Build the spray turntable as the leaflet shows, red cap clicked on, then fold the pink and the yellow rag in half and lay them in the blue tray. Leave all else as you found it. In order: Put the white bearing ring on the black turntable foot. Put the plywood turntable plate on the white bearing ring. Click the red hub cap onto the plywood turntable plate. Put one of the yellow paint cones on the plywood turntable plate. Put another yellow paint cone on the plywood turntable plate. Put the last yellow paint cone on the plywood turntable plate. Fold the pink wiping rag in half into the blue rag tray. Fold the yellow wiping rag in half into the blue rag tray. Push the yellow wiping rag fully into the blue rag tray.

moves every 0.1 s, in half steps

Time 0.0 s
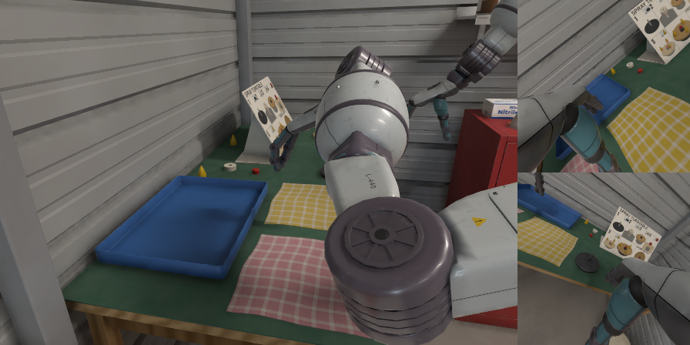C523 R624579517500600500412500547119t521486652i530630654m506630655e723439495 L525576447500600501588500453119t522514652i530370654m506370654e528557325

hold
R500494500e508500502 L500494500e506510506
R500480500e520496504 L500478500e518522512
R499464502e528488506 L500460500e529520518
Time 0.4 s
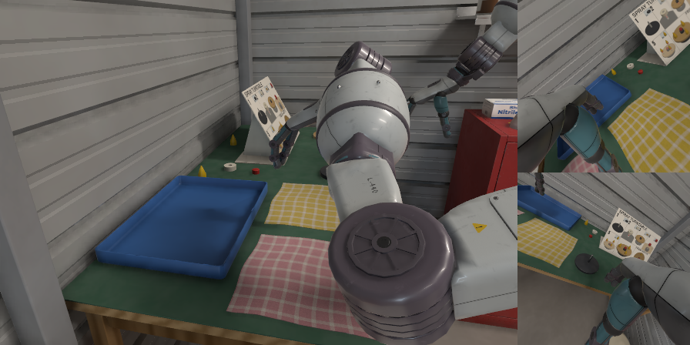C523 R624576517500600500412500547119t521486652i530630654m506630655e725439495 L524573447500600501588500453119t522514652i530370654m506370654e530559326

R500450500501500503500e530476503 L502446501501500503500e531510522
R500440500e527466497 L502438501e532500524
R501446498e524468502 L500446500e528490520
R500452500e521474507 L498454499e527482513
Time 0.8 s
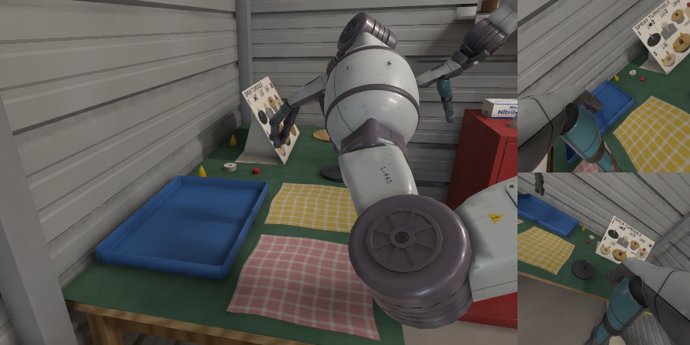C523 R624564517498600500412498547119t521486652i530630654m506630655e731433495 L525560447499600501588501453119t522514652i530370654m506370654e537559331

R500458500e524478511 L500460500e528480511
R499458502e525482513 L501458503e529478509
R500460500e528488515 L502460501e533478511
R502464501e531498519 L502466501e538484509
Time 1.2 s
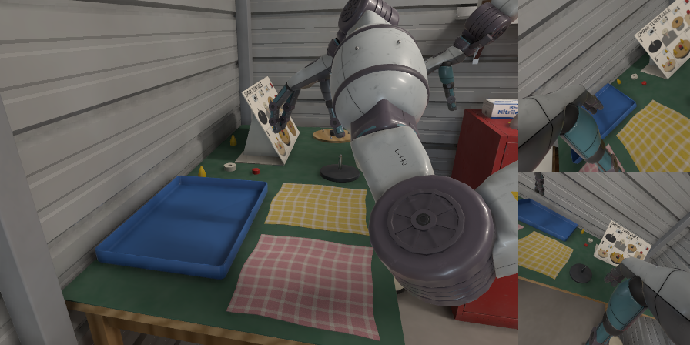C523 R624556518498600500412499547119t521486652i530630654m506630655e736429498 L525552447499600501588501453119t522514652i530370654m506370654e543554333

R501478498e535518528 L501482498e545492506
R501496498499500497500e532536529 L502502501498500499500e544510508
R502506501e519532519 L500512500e527518508
hold
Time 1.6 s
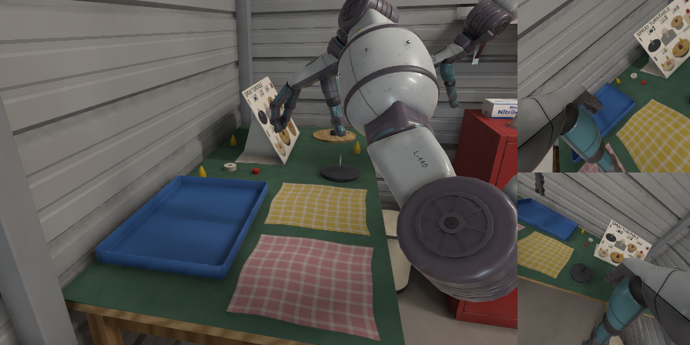C523 R625555518500600499412500547119t521486652i530630654m506630655e742434503 L525552447500600500588500453119t522514652i530370654m506370654e551556335

hold
hold
L501498498
B500498502
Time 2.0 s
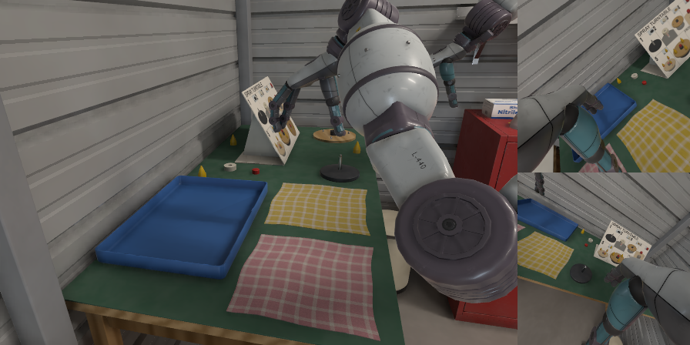C523 R624554517500600500411500547119t521486652i530630654m506630655e742434503 L525551447500600501588500453119t522514652i530370654m506370654e551556335

B502494507
B504489513
R498502504 B506484520
B508479526
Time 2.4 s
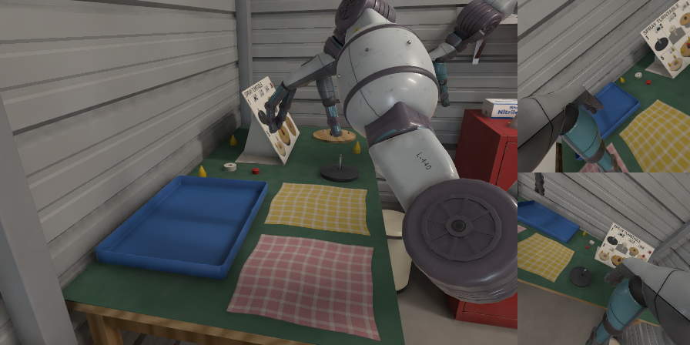C523 R619554519500600500410500543119t521486652i530630654m506630655e738434509 L522551445500600501590501456119t522514652i530370654m506370654e553556335

B509474531
B511471535
B512468539
B513466542
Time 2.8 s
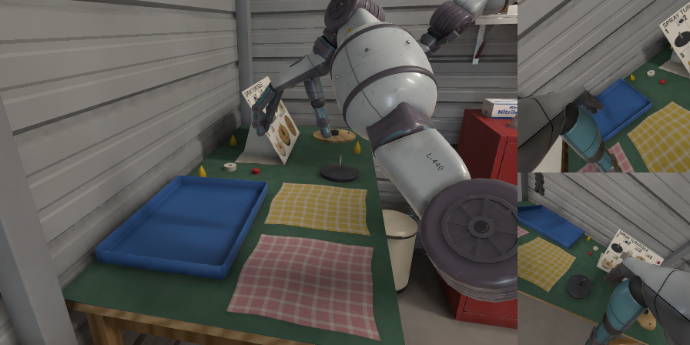C523 R602554526500600500405500532119t521486652i530630654m506630655e723434527 L514551441499600501594501467119t522514652i530370654m506370654e557556334

B514465545
B514464545
B514464545
B513464544
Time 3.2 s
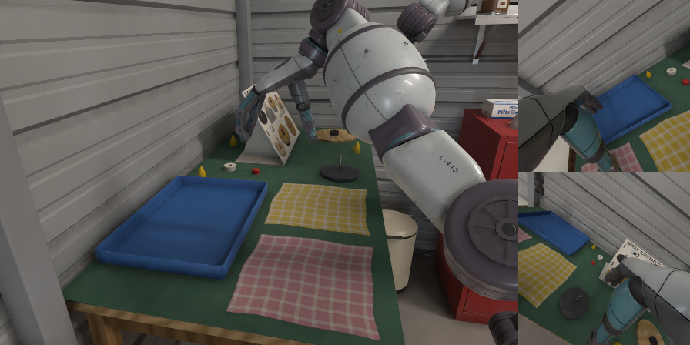C523 R581554530500600500402500519119t521486652i530630654m506630655e701434547 L505551434500600500598501480119t522514652i530370654m506370654e562556334

B513466542
B512468539
B511471536
B509475531
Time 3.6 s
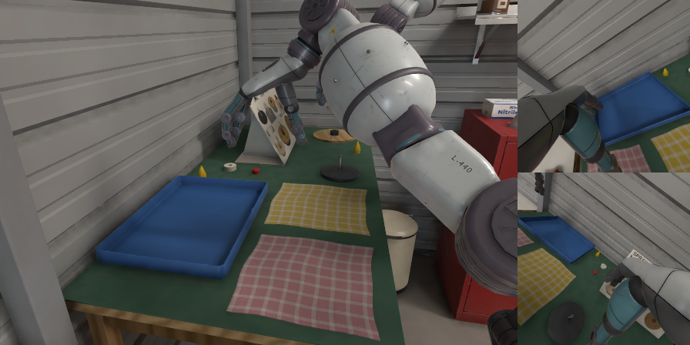C523 R563554531500600500400500508119t521486652i530630654m506630655e679434563 L499551427500600500600501491119t522514652i530370654m506370654e567556334

B508479526
B506484520
B504489514
B502494507
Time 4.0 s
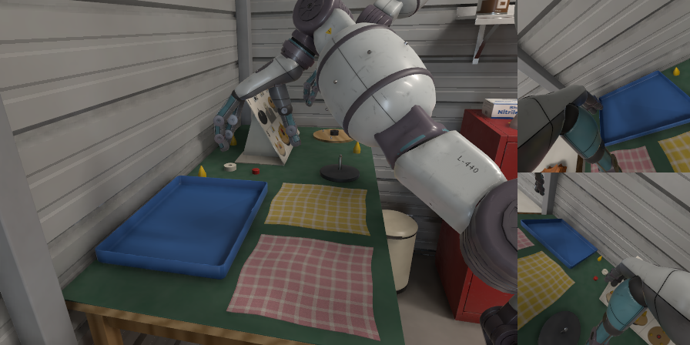C523 R554554531500600500400500503119t521486652i530630654m506630655e667434570 L496551424500600500600500497119t522514652i530370654m506370654e570556335

hold
hold
hold
hold
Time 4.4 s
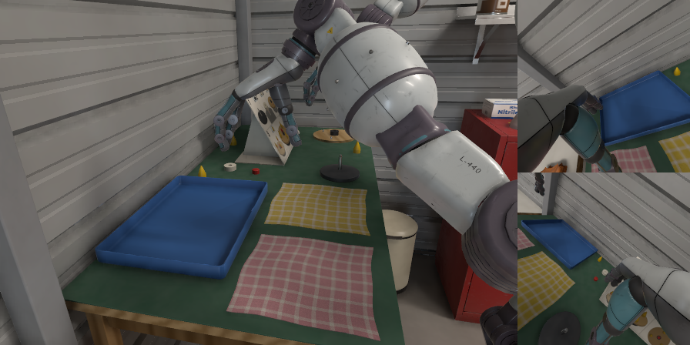C523 R554554531500600500400500502119t521486652i530630654m506630655e667434570 L496551423499600500600501497119t522514652i530370654m506370654e570556335

hold
R479508500500506500500t500501501i500499501m500498500 L505506491500502500500
R458516498500510500500t500505501i500495501m500495500 L513510480
R444522494500512500500t500508501i500492501m500492500 L518514471500504500500
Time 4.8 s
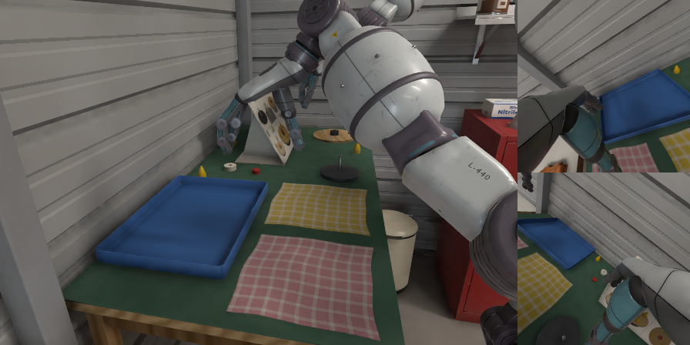C523 R550556531500600500400500506119t521488652i530626655m506628654e663439573 L498552422499600500600501496119t522514652i530370654m506370654e571557333

R438522493500514500500t500510501i500492500m500490500 L519512469
R436522492500516500500t500511501i500495499m500489500e459604533 L520514468501504498500
R443520496502514501500i500497498m500489500e462590525 L521512470501504498500
R451518498501512503500i500496499m500490500e454540505 L517510473498504499500
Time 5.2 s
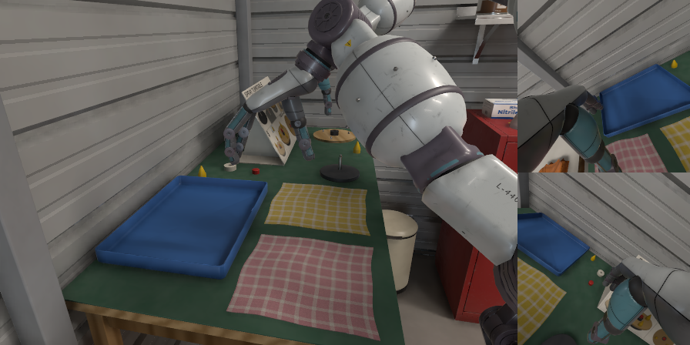C523 R536561530501600500402501518092t522502655i530615655m506613654e654457578 L502555414499600500600501493119t522514652i530370654m506370654e576560325

R452514496501512503500t500502498i500493499m500490500e444500490 L515508476
R451518494502512501500t500506499i500491500m500489500 L515514472501502498500
R440520492502514501500t500509500i500490500m500495500 L517514468501504498500
R429524493499516502500t500510500i500495500m500495500 L522516464500506500500
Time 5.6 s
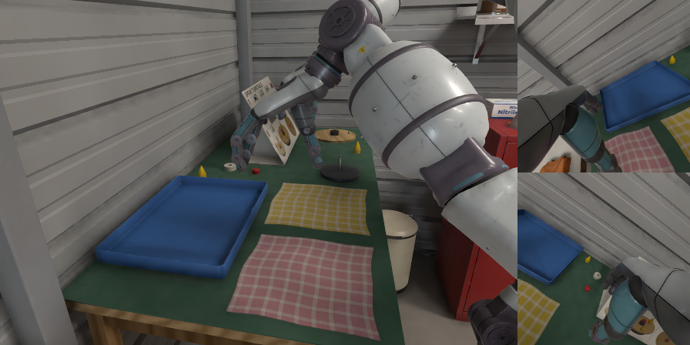C523 R524565529501600500404500528074t522509653i530604655m506602654e639455574 L506557408500600500599500490119t522514652i530370654m506370654e579562319

R420532493499518502500t500509500i500496500 L527520460500506500500
R412534495501522503500t500503500i500496500 L529520455500506500500
R405536498502524501500t500503500 L531520451501506498500e542504443
R404540505502524501500t500503500m500498500 L532522449501506498500
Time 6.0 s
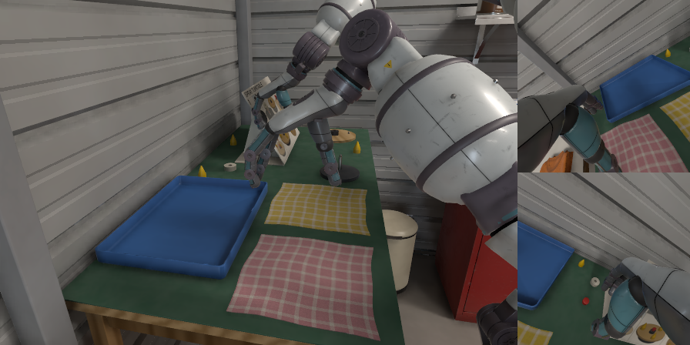C523 R505572529501600500410501543064t522515653i530600655m506600655e616452564 L512562398499600500599501485119t522514652i530370654m506370654e587564308

R405542512501522503500t500499500m500499500 L531522448500506500500
R411548522501518503500t500500499i500499500 L532526449501506498500
R413546530501514503500t500501500m500501500 L531520451501506498500
R415546535 L533520452498506499500
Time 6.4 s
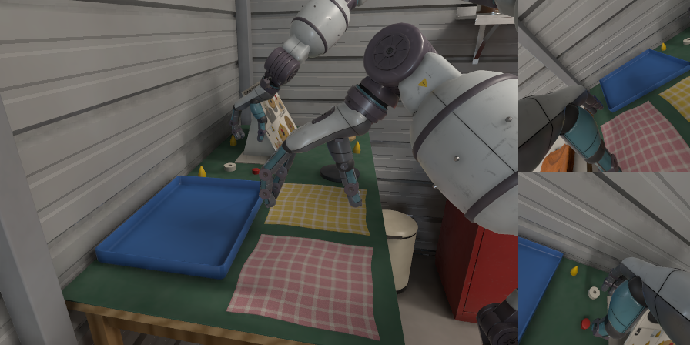C523 R485583533501600499416501554062t522516653i530599655m506599655e596458553 L519567387500600500598501481119t522514652i530370654m506370654e598565296

R421548541t500501500 L533522452498506499500
R428546545 L529520455501506498500
R440540543 L524516461
R456530535 L519512469500504500500
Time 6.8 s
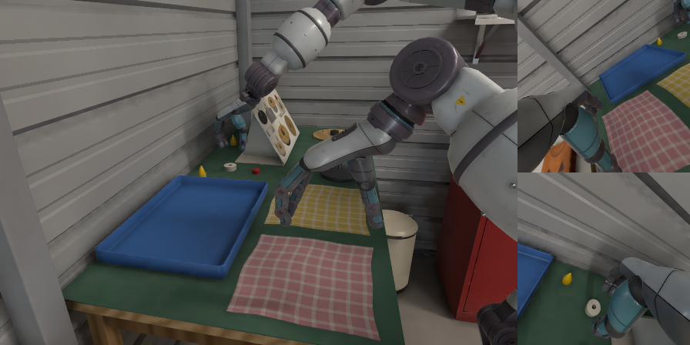C523 R471592542501600499416501554062t522517653i530599655m506599655e585467545 L525571378500600500597500477119t522514652i530370654m506370654e608564285

R472518526 L515510481
R487508516
hold
hold
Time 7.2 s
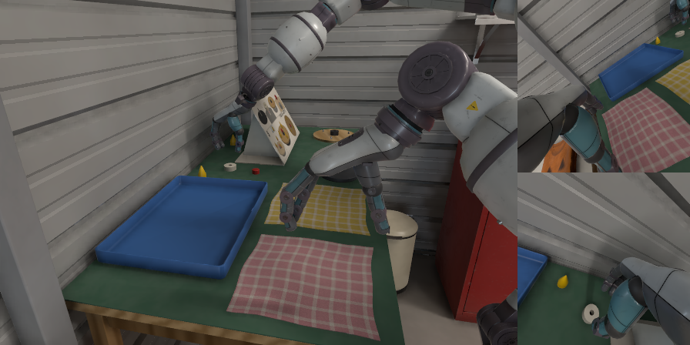C523 R469594544500600500416500554062t522517653i530599655m506599655e583471544 L526571376499600500597500476119t522514652i530370654m506370654e611564283

hold
R499520502
R499544502
R501562503
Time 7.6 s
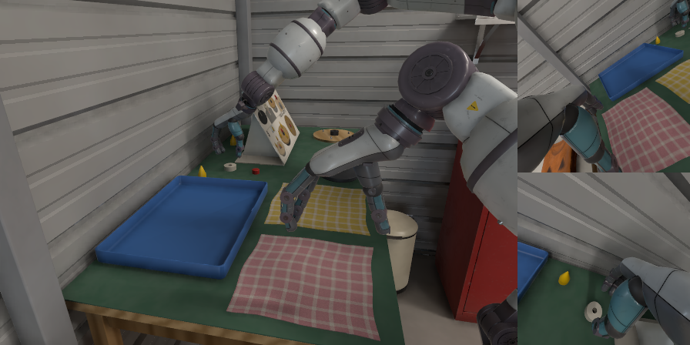C523 R469600544500600500416500554062t522517653i530599655m506599655e581474543 L526572376500600500597500476119t522514652i530370654m506370654e611564283

R498562504
R499548502
R500528500
R501510498
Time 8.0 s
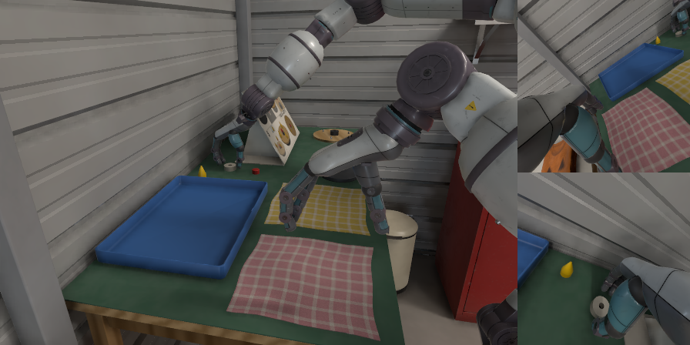C523 R468609545500600500416500554062t522517653i530599655m506599655e579480541 L526572377500600500597500476119t522514652i530370654m506370654e611564283

hold
R500500500
hold
hold
R500504500
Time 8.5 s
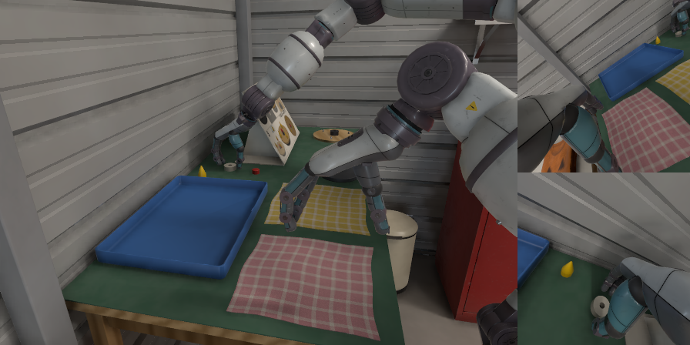C523 R469609545500600500416500554062t522517653i530599655m506599655e579481541 L526572376500600500597500476119t522514652i530370654m506370654e611564283

R500508500
R500510500
R500510500
R500510500
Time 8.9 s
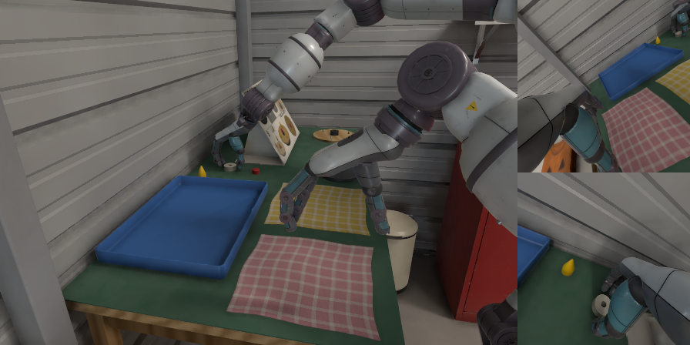C523 R469611545500600500416500554062t522517653i530599655m506599655e578482540 L526572376500600500597500476119t522514652i530370654m506370654e611564283

R500510500
R500500500
hold
hold
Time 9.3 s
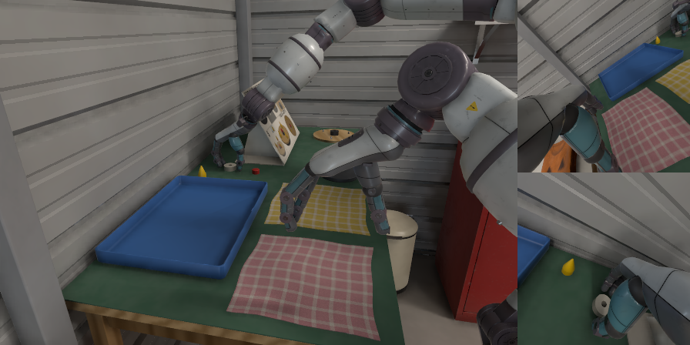C523 R469611545500600500416500554062t522517653i529599655m506599654e578482540 L526572376500600500597500476119t522514652i530370654m506370654e611564283

hold
Ri501501500
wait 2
R500502500
Rt500502500i500498500m500498500
Rt500506500i500494500m500494500
Rt500509500i499491500m500491500
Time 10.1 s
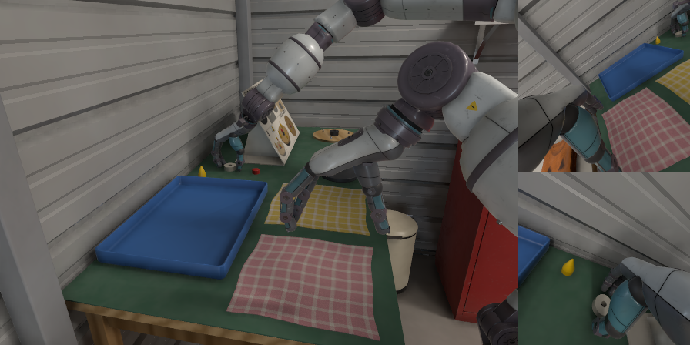C523 R469611545500600500416500554058t522519653i530597655m506597654e578482540 L526572376500600500597500476119t522514652i530370654m506370654e611564283

Rt500511500i500489500m500490500
Rt500510500i500489500m500490500
Rt500508500i500494500m500495500
Rt500503500i500495500m500496500
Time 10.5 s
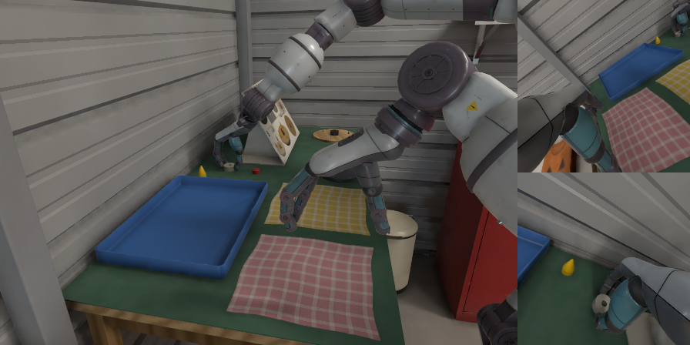C523 R469611545500600500416500554038t522528653i530587655m506585655e578482540 L526572376500600500597500476119t522514652i530370654m506370654e611564283

Rt500501499i500496499m500500499
Rt500507498i500493498m500498499
Rt501513497i499490497m500497498
Rm500497499
Rt501513498i500490498m500496499
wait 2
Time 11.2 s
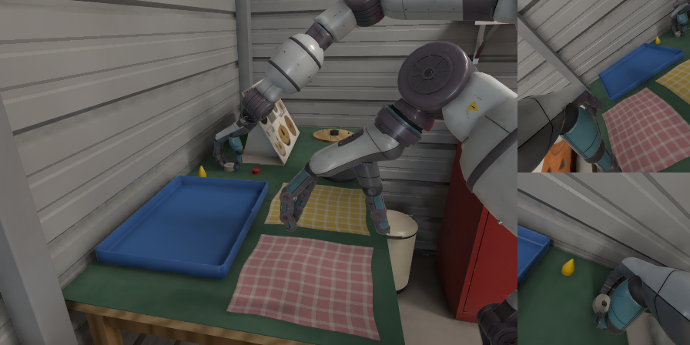C523 R469611545500600500416500554035t522529653i530585654m506584654e578482540 L526572376500600500597500476119t522514652i530370654m506370654e611564283

hold
R499480497
R502456492
R516430484
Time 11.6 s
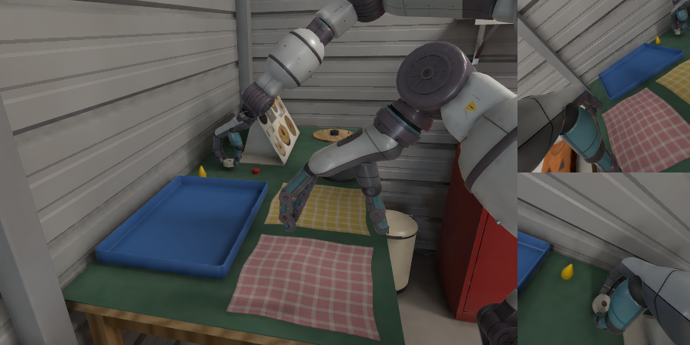C523 R469605544499600500416500554035t521529653i531585654m506584654e579479541 L526572377500600500597500476119t522514652i530370654m506370654e611564283

R537422474
R562436466
R584462459499498497500
R595480459499494497500
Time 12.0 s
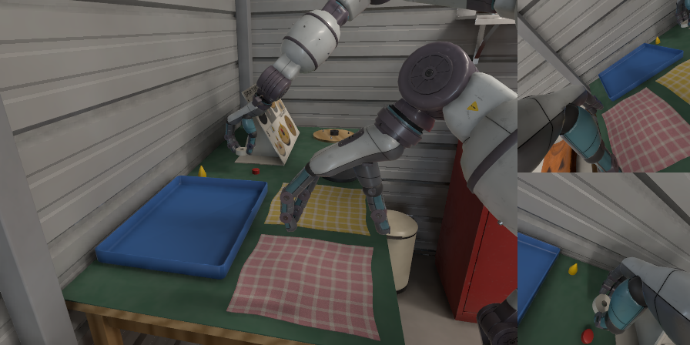C523 R483593536499600500415499553035t521529653i531585654m506584654e589467549 L526572376500600500597500476119t522514652i530370654m506370654e611564283

R595484459499486497500
R597486460499478497500
R600488463499474497500
R604490472499472497500
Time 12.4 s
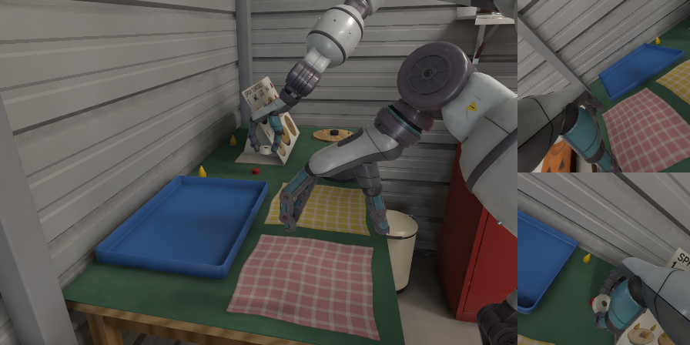C523 R504590527499600501408499539035t521529653i531585654m506584654e604463560 L526572376500600500597500476119t522514652i530370654m506370654e611564283

R605494487497472496500
R606498501497472496500
R607500513499472497500e609510555 Le501500498
R601502516498474499500e610514549
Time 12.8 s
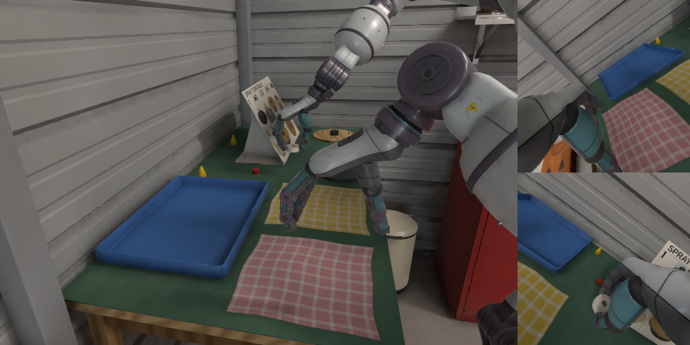C523 R526589528499600501402499519035t521529653i531585654m506584654e625464572 L526572377500600500597500476119t522514652i530370654m506370654e611564283

R594500512498474499500e607518542 Le498498499
R580502512499478497500e601528537
R563502509499484497500e585532528 Le499502502
R551500507499486497500e560510515
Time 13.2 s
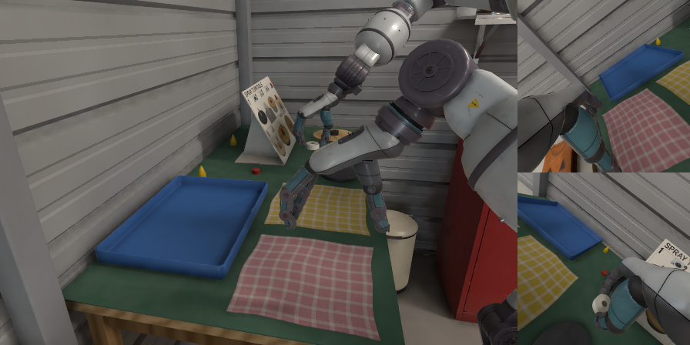C523 R542589530499600500400499505035t521529653i531585654m506584654e647470580 L526571377500600500597500476119t522514652i530370654m506370654e611563282

R552508505499486497500e538486505 Le496508503
R549494506498488499500e523450495
R567502511499490497500e518426487
R571492512500492500500e519420483
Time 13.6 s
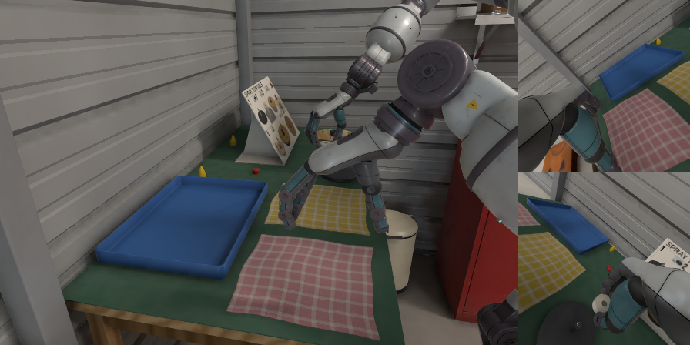C523 R554589531500600500400500496035t521529653i531585654m506584654e655463580 L526571376499600500597500476119t522514652i530370654m506370654e611563283

R570502513e519442485
R547492510e526464494
R528502506
hold
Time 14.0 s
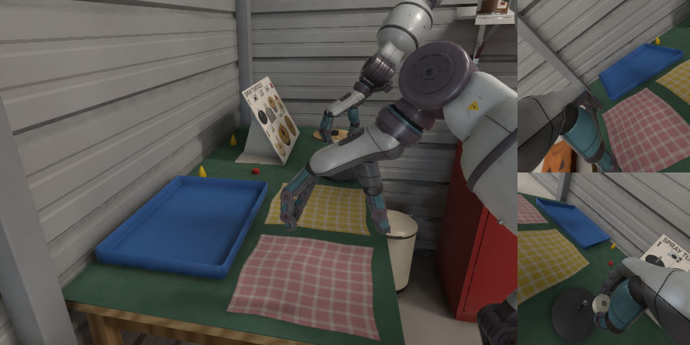C523 R563589532499600500400499495035t521529653i531585654m506584654e660456579 L526571376499600500597501476119t522514652i530370654m506370654e611564283

hold
hold
R500500475501500498500
R502502455
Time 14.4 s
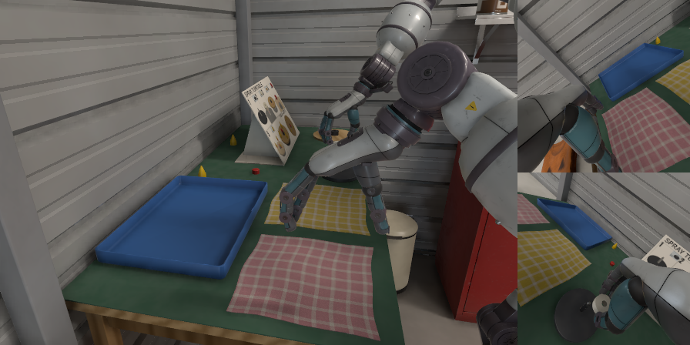C523 R563589529501600500400501495035t521529653i531585654m506584654e659456579 L526572376500600500597500476119t522514652i530370654m506370654e611564283

R502508458
R500512475t502513497i499491498
R500518488
R500524496
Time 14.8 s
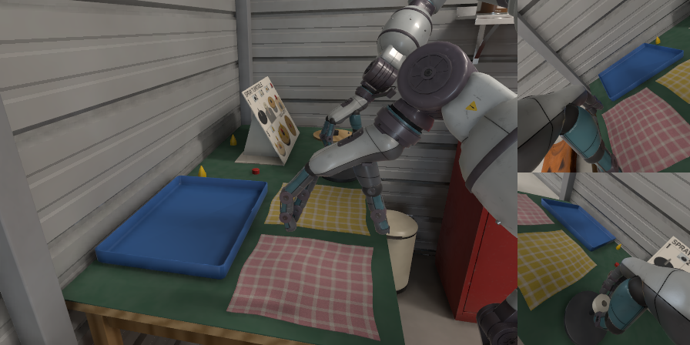C523 R563591524501600500400501495035t522529653i530585655m506584654e658463580 L526572376500600500597500476119t522514652i530370654m506370654e611564283

R500518500
hold
hold
hold
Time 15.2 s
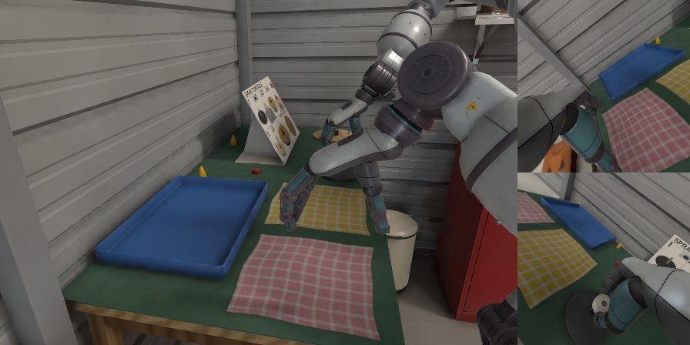C523 R563594524501600500400501495035t522529653i530585655m506584654e658466581 L526572376500600500597500476119t522514652i530370654m506370654e611564283

hold
R500504500
R502508501
R502510501
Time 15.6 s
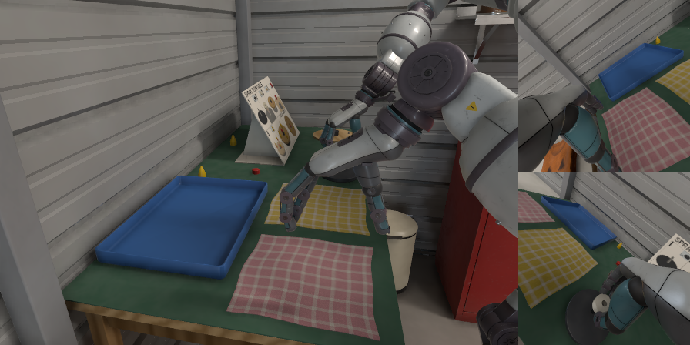C523 R563595524501600500400501495035t522529653i530585655m506584654e659467581 L526572376500600500597500476119t522514652i530370654m506370654e611564283

R500510500
R498512499
R500512500
R500510500
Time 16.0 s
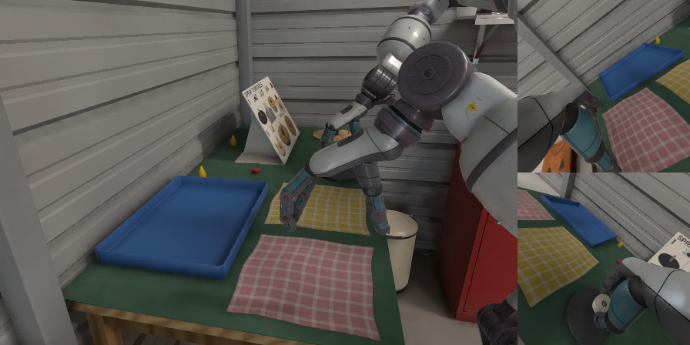C523 R563597524501600500400501495035t522529653i530585655m506584654e659470582 L526572376500600500597500476119t522514652i530370654m506370654e611564283

R500510500
R500512500
R500512500
R500512500
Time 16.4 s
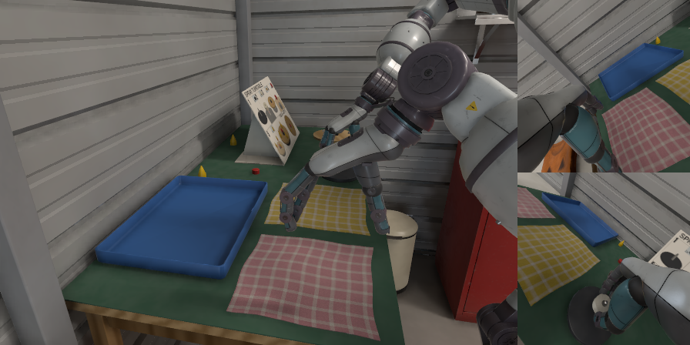C523 R563600524501600500400501495035t522529653i530585655m506584654e660474583 L526572376500600500597500476119t522514652i530370654m506370654e611564283

R500512500
R500512500
R500512500
R500510500
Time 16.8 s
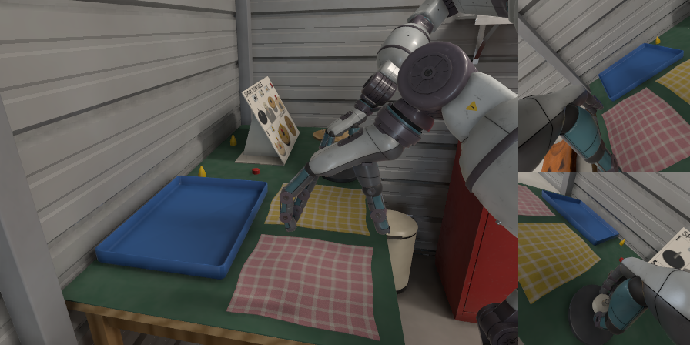C523 R563602524501600500400501495035t522529653i530585655m506584654e661478583 L526572376500600500597500476119t522514652i530370654m506370654e611564283

R500510500
R500512500
R500512500
R500512500
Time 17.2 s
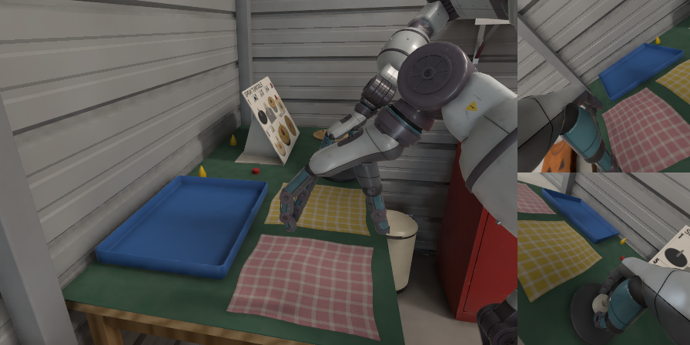C523 R563605524501600500400501495035t522529653i530585655m506584654e662481584 L526572376500600500597500476119t522514652i530370654m506370654e611564283

R500510500
R500508500
R500504500t500513498
hold
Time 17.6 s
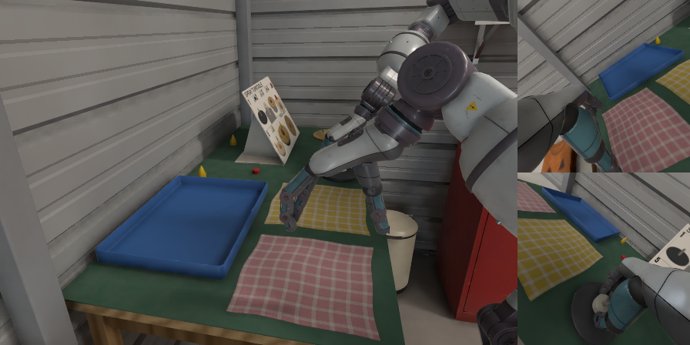C523 R563606524501600500400501495035t522529653i530585655m506584654e663484584 L526572376500600500597500476119t522514652i530370654m506370654e611564283

hold
hold
R500502500t501510498i499493498m500497499
Rt500503500i500498500m500499500
